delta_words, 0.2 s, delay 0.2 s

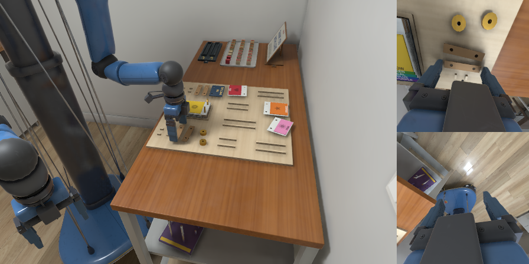R -342 536 320, 0 100 0, -75 0 -66, 94. L -101 590 729, 0 100 0, -27 0 -96, 94. Base. Camera 626, -3 64 77, 100 5 0

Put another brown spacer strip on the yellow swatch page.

R right 0 L down 8 tipaway 0 close 8 B500500500
